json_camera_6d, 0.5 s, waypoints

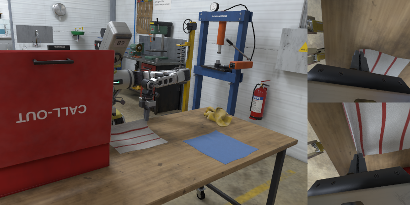R -251 128 1342, -6 95 29, 58 27 -77, 3. L -45 96 1478, -6 95 30, 57 28 -77, 3. Base. Camera 573, 5 -96 -28
{"right": {"position": [-0.251, 0.128, 1.342], "rotation": [0.816, -0.123, 0.565, 0.575, 0.274, -0.771], "gripper": 0.003}, "left": {"position": [-0.045, 0.096, 1.478], "rotation": [0.818, -0.122, 0.562, 0.572, 0.277, -0.772], "gripper": 0.003}, "base": [0.000, 0.000, 0.000]}

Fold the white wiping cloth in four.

{"right": {"position": [-0.219, 0.106, 1.283], "rotation": [0.817, -0.125, 0.564, 0.570, 0.324, -0.755], "gripper": 0.006}, "left": {"position": [-0.013, 0.073, 1.419], "rotation": [0.818, -0.121, 0.562, 0.568, 0.328, -0.755], "gripper": 0.006}, "base": [0.000, 0.000, 0.000]}
